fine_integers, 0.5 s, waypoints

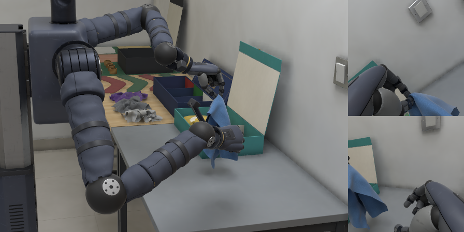R 501 -158 988, 15 75 -65, 97 2 24, 22, tips 15 21 124, 15 73 125, 6 43 74, -10 40 66, -21 39 60. L 537 30 1085, 40 -1 -92, -92 2 -40, 0, tips 16 -41 123, 17 -56 124, 6 -45 63, -10 -43 56, -22 -42 51. Base. Camera -38 -1567 1556, 25 92 -31, 97 -25 2
50110,-15756,98815,-16640,-18980,-10073,2211,1530,2095,12437,1496,7263,12494,635,4349,7419,-969,4017,6625,-2142,3873,6005,53661,2967,108517,-19771,20175,-4195,0,1576,-4143,12264,1664,-5564,12429,649,-4473,6296,-1010,-4337,5574,-2204,-4214,5104,0,0,0

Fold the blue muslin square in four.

49733,-15025,99148,-16515,-18741,-10505,2187,1514,2042,12381,1482,7216,12490,629,4366,7395,-974,4000,6545,-2122,3866,6007,52056,3249,109855,-19898,19729,-4362,0,1634,-5026,11950,1835,-4626,12111,643,-4465,6332,-1020,-4358,5535,-2153,-4164,5157,0,-4,-1
